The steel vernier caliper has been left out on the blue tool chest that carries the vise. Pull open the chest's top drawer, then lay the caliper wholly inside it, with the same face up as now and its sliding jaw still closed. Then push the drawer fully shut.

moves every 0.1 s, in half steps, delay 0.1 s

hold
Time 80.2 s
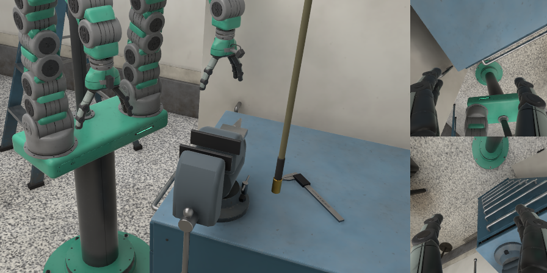C531 R446657543500600500578500563126t500425646i512574647m488574647e405576590 L527658613500600500422500437126t500575645i512426647m488426647e486579659

hold
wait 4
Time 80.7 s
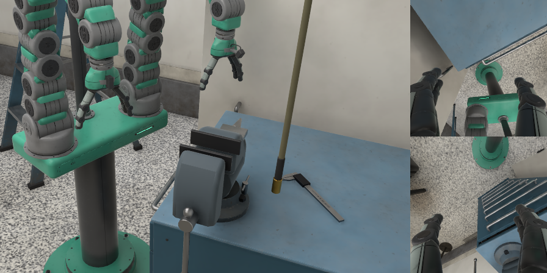C531 R446657543500600500578500563126t500425646i512574647m488574647e405576589 L527657613500600500422500437126t500575645i512426647m488426647e485579659

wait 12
R502502500500502500500 L502500498t500499500i500501500m500501500
R508508499500508500500t500505500i500495500m500495500 L510504487498502498500t500494500i500506500m500506500
R517518496500518500500 L519512472496502496500t500488500i500512500m500512500
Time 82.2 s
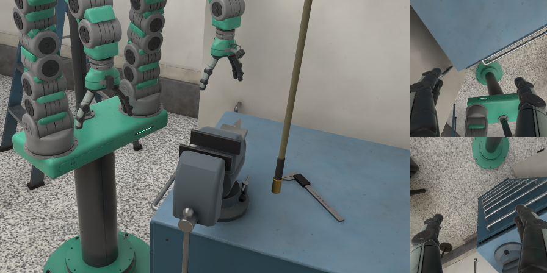C531 R446658543500600500579500562126t500425646i512574647m488574647e406577589 L528657612500600500422500437126t500574646i512427647m488427647e486579658

R529530493500532500500 L532520451494504495500t500488500i500512500m500512500
R539540492500544500500t500502501 L544526433493506493500t500490500i500511500m500511500
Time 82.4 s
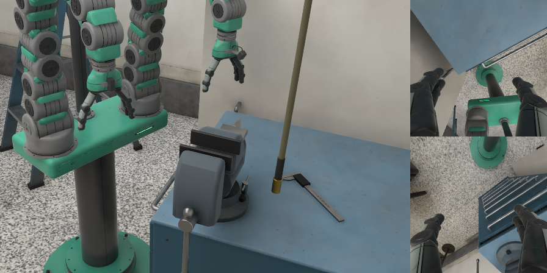C531 R448660543500600500584500555122t500430646i512569647m488569647e409578589 L530659608502600498421501438114t500566646i512435647m488435647e488581655

R550550490500556500500t500515504i500489503m500489503 L556534418491508491500t500493500i500511500m500511500
R555556490498562500500t500502500i500499500m500499500 L563536409489508489500t500495500i500511500m500511500
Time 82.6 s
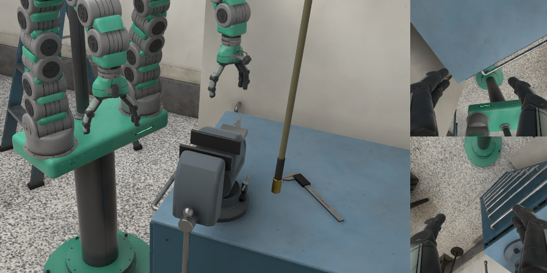C531 R452664542499600500590500543121t500430646i512568647m488568647e412579588 L534661602503600497420501440105t500562646i512440647m488440647e491583652

R557558491498564498500t500513502i500489502m500489502 L567538405487508486500t500495500i500511500m500511500
R560562489498564498500t500494497i500504498m500504498 L565540405487510486500t500494500i500511498m500511498
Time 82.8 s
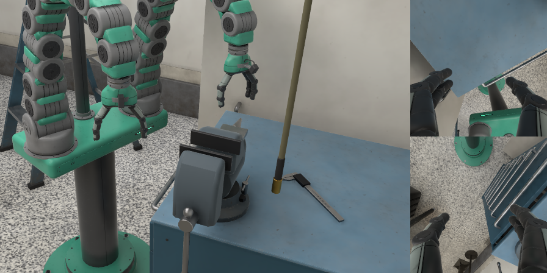C531 R460671541499600500599501515110t500437648i512564648m488564648e423584587 L543665590508599492418502443092t500557646i512448647m488448647e498589641

R558570489500562498500t500504500i500496500m500496500 L565540405487510486500t500493499i500511493m500511493
R556578488500556498500t500492497i500506498m500506498 L568536403485508486500t500492500i500512488m500512488
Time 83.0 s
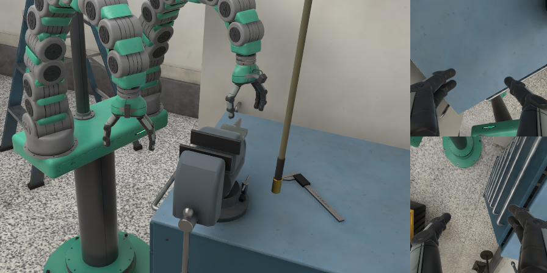C531 R466679539499600500600501491107t500438647i512562648m488562648e431588585 L550670580512599489416504446082t500554646i512455646m488455646e503594634

R546582489498538498500 L567540405485508486500t500491498i500512486m500512486
R533580494498520498500 L565538405485510486500t500491495i500511490m500511490
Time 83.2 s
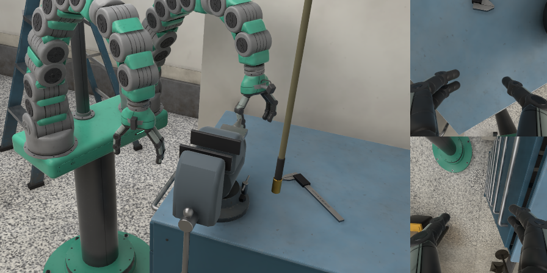C531 R472687538499600500596501472110t500436646i512563647m488563647e438593582 L558673569516598484415505448069t500549646i512464638m488464638e508600628

R521560494 L567540405487510486500t500491491i500504495m500504495
R510538497t500499500 L567536405485508486500t500490488i500503498m500503498
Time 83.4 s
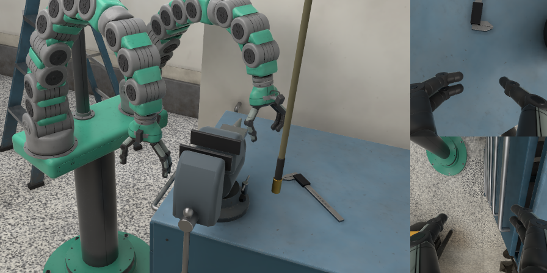C531 R475696537499600500594501467116t500433645i512566647m488566647e441597580 L565677559519596480413507451056t500543643i512470631m488470631e514608621

R504520498 L565540405485508486500t500488488
L563538409485508486500t500491494i500501500m500501500
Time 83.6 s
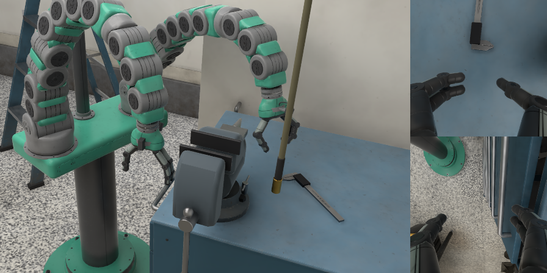C531 R476699537500600500594500467117t500432645i512567647m488567647e441598580 L572681548522594475412509454048t500536635i512471631m488471631e520616614

L560532416487508486500t500496503i500505499m500505499
L553530426489508489500t500507505i500501500m500501500
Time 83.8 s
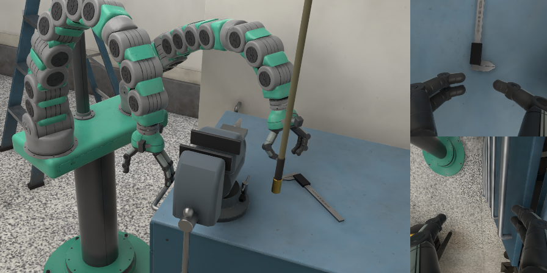C531 R476699537500600500594500467118t500432645i512567647m488567647e441598580 L579685539525592471411511456041t500530631i512472630m488472630e525626608

L539526442491506491500t500501498e522566462
L527518461493504493500t500498495
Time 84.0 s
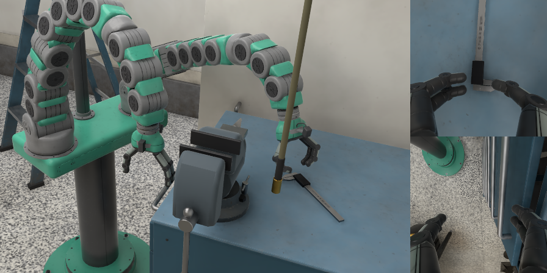C531 R476699537500600500595500467118t500432645i512567647m488567647e441598580 L583687533527591469410512458041t500532634i512474630m488474630e527631606

L514508480
Lt500497498
